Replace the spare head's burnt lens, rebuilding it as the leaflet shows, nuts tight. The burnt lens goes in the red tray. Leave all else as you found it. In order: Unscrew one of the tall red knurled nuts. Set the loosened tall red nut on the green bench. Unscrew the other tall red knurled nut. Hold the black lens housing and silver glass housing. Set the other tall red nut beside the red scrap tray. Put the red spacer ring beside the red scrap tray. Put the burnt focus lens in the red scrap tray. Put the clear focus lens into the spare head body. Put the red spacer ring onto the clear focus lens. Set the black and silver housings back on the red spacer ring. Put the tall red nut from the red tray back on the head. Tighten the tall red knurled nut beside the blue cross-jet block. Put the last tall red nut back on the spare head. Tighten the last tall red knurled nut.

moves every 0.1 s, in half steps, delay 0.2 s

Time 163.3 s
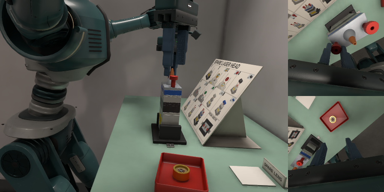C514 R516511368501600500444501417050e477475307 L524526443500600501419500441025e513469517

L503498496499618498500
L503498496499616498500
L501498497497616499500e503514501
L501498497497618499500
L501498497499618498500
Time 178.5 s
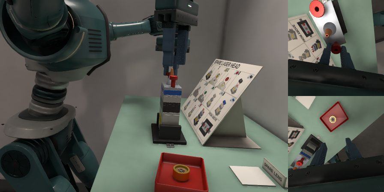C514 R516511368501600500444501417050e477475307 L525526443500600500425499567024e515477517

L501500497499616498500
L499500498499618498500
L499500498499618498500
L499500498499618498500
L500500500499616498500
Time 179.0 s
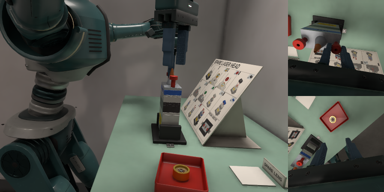C514 R516511368501600500444501417050e477475307 L525526443500600501520499598024e516480517

L500500500500608500500e501508502
L500500500500570500500
L500500500500528500500
hold
hold
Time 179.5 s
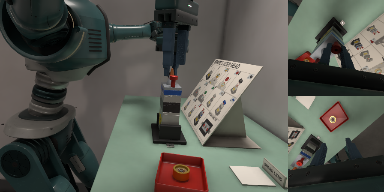C514 R516511368501600500444501417050e477474307 L525526443500600500586500551024e516483516

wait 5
L501500502500500500514
L501500502500500500510
hold
hold
L499502498500474500500
L499502498498430501500
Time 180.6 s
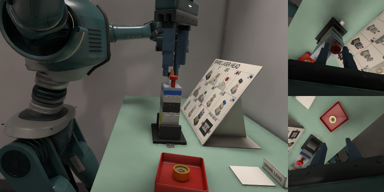C514 R516511368501600500444501417050e477474307 L525526443500600500586500550034e516483517

L500500500498398501500
L501498502501386502500
L500498500501382502500e497480499
L499500498501382502500
L500500500498384501500
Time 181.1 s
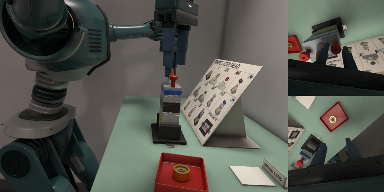C514 R516511368501600500444501417050e477474307 L525526443500600500541500591034e516482517

L500500500498384501500
L500500500500382500500
L500500500501384502500e496478500
L500500500500384500500
L500500500498382501500
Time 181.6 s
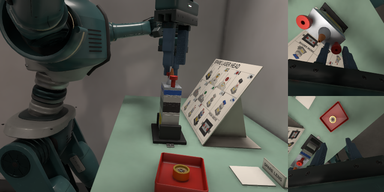C514 R516511368501600500444501417050e477475307 L525526443500600500441500581034e515478517

L500500500498382501500
L500500500499384503500
L500500500501384502500
L500500500500384500500e495476498
L500500500500382500500
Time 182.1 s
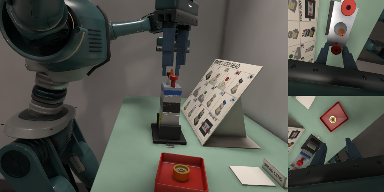C514 R516511368501600500444501417050e477475307 L525526443500600500401500489034e514473517

L500498500500384500500
L500500500499384503500
L502500499498384501500
L500500500500384500500e492474498
L500500500501384502500
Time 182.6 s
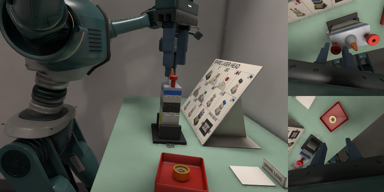C514 R516511368501600500444501417050e477474307 L525526443500600500460500408034e513468517

L500500500501384502500
L500500500498384501500
L500500500500382500500
L500500500501384502500e489470492
L500500500501408502500
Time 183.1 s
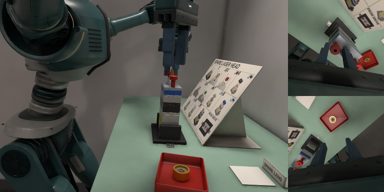C514 R516511368501600500444501417050e477474307 L525526443500600500559500419034e511463516

L500500500498452501500
hold
hold
hold
L499500498502500499481
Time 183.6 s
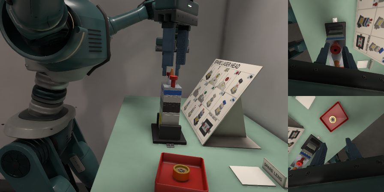C514 R516511368501600500444501417050e477475307 L525526443500600500595500470034e509458515

hold
L500500500
hold
hold
hold
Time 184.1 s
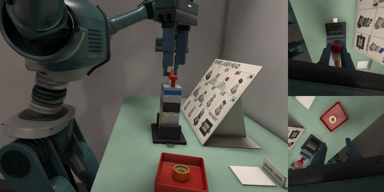C514 R516511368501600500444501417050e477475307 L524527443500600500595500470025e509458515

L503500501500526500500
L503500501499568498500
L503500501499600498500
L503500501499612498500
L504500500499614498500
L504500500499614498500
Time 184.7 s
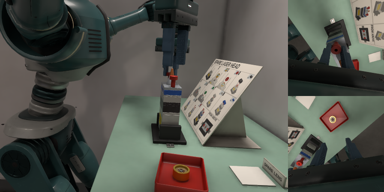C514 R516511368501600500444501417050e477475307 L524527443500600500576500434025e510461516

L504500500499616498500
L504500498499616498500e505516504
L504500498499614498500
L504500498499614498500
L504500498499614498500
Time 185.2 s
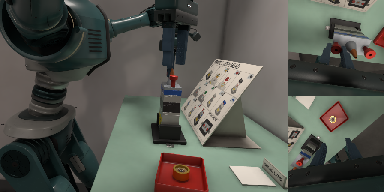C514 R516511368501600500444501417050e477475307 L524527443499600500484500401025e512467517

L504500498499614498500
L504500498498614496500
L504500498496614497500
L503500496499614498500e504516503
L503500496499616498500
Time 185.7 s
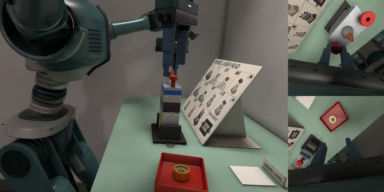C514 R516511368501600500444501417050e477475307 L524527443500600501408500462025e514472517

L503500496499616498500
L501500497499616498500
L501500497499614498500e502508499
L501500497499614498500
L501500497499616498500
